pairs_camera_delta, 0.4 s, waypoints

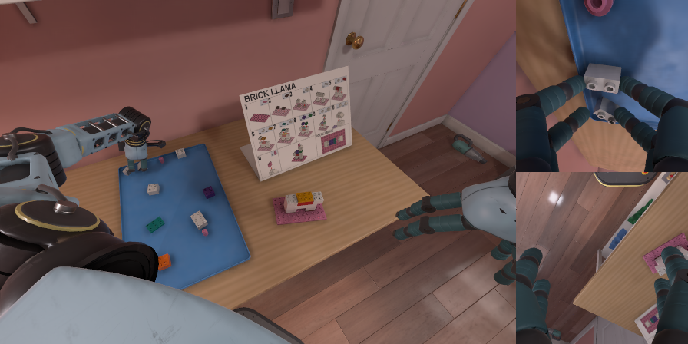R 288 106 327, 0 62 79, -88 -38 30, 112, tips 19 -66 131, 19 66 131, -19 66 131, -19 -66 131. L -445 -29 804, -38 53 75, 33 84 -42, 29, tips 18 23 130, 19 -23 130, -19 -21 130, -19 21 130. Base. Camera 643, 0 -62 -79

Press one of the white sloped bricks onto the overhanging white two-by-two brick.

R: position x=-1 y=-1 z=+1 index index_x=+0 index_y=+0 index_z=+0 middle middle_x=+0 middle_y=+0 middle_z=+0 | L: position x=-1 y=-5 z=-4 grip=-19 thumb thumb_x=+0 thumb_y=-25 thumb_z=-10 index index_x=+0 index_y=+37 index_z=-18 middle middle_x=+0 middle_y=+32 middle_z=-14 ring ring_x=+0 ring_y=-32 ring_z=-14 | base forward=+0 left=+0 turn_left=+0.0
